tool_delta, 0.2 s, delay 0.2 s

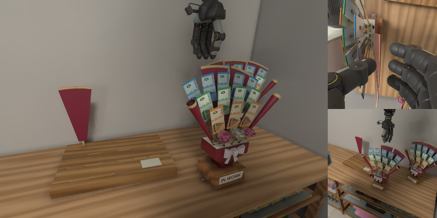R 171 16 703, 6 99 -13, -37 14 92, 18, tips 0 -22 176, 30 19 178, 0 20 178, -30 20 178. Base. Camera 490, 1 33 94, 100 -3 0

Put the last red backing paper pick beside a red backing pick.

R592541493495500502501t500499500i500501500m500500499r500500500
